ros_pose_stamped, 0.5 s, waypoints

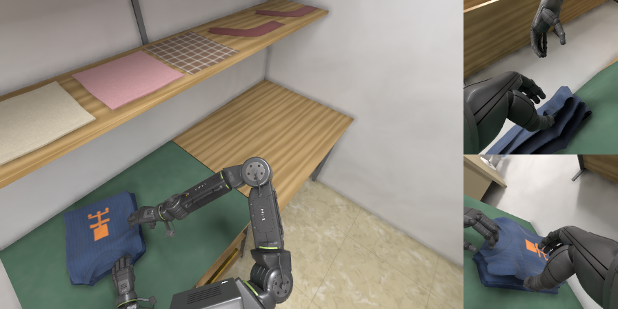R 515 3 952, 24 29 -93, 58 72 37, 55, tips 12 6 105, 18 73 105, 3 73 105, -11 74 102, -23 75 92. L 473 105 849, 78 -27 -56, -53 18 -83, 31, tips 12 -18 104, 18 -61 105, 3 -61 105, -11 -62 102, -23 -63 92. Base. Camera 45 -16 1766, 49 -44 -75, -65 -76 2
right_pose: {position: {x: 0.5146, y: 0.0035, z: 0.9515}, orientation: {x: 0.326, y: 0.926, z: 0.179, w: 0.064}}
right_gripper: {position: 0.0546}
right_thumb: {thumb_x: 0.0125, thumb_y: 0.0057, thumb_z: 0.1046}
right_index: {index_x: 0.0181, index_y: 0.0728, index_z: 0.1053}
right_middle: {middle_x: 0.0034, middle_y: 0.0730, middle_z: 0.1049}
right_ring: {ring_x: -0.0106, ring_y: 0.0736, ring_z: 0.1023}
right_little: {little_x: -0.0229, little_y: 0.0754, little_z: 0.0916}
left_pose: {position: {x: 0.4729, y: 0.1048, z: 0.8489}, orientation: {x: -0.514, y: 0.719, z: -0.382, w: 0.271}}
left_gripper: {position: 0.0312}
left_thumb: {thumb_x: 0.0123, thumb_y: -0.0176, thumb_z: 0.1044}
left_index: {index_x: 0.0178, index_y: -0.0613, index_z: 0.1054}
left_middle: {middle_x: 0.0030, middle_y: -0.0614, middle_z: 0.1053}
left_ring: {ring_x: -0.0105, ring_y: -0.0617, ring_z: 0.1023}
left_little: {little_x: -0.0233, little_y: -0.0634, little_z: 0.0920}
base: {forward: 0.0000, left: 0.0000, turn_left: 0.000}

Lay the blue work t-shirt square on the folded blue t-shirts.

right_pose: {position: {x: 0.5146, y: 0.0034, z: 0.9515}, orientation: {x: 0.326, y: 0.926, z: 0.179, w: 0.064}}
right_gripper: {position: 0.0548}
right_thumb: {thumb_x: 0.0125, thumb_y: 0.0056, thumb_z: 0.1046}
right_index: {index_x: 0.0181, index_y: 0.0729, index_z: 0.1053}
right_middle: {middle_x: 0.0034, middle_y: 0.0731, middle_z: 0.1049}
right_ring: {ring_x: -0.0106, ring_y: 0.0737, ring_z: 0.1024}
right_little: {little_x: -0.0226, little_y: 0.0757, little_z: 0.0920}
left_pose: {position: {x: 0.4678, y: 0.1162, z: 0.8734}, orientation: {x: -0.519, y: 0.751, z: -0.338, w: 0.231}}
left_gripper: {position: 0.0403}
left_thumb: {thumb_x: 0.0122, thumb_y: -0.0134, thumb_z: 0.1044}
left_index: {index_x: 0.0178, index_y: -0.0658, index_z: 0.1054}
left_middle: {middle_x: 0.0030, middle_y: -0.0659, middle_z: 0.1053}
left_ring: {ring_x: -0.0105, ring_y: -0.0663, ring_z: 0.1023}
left_little: {little_x: -0.0233, little_y: -0.0680, little_z: 0.0921}
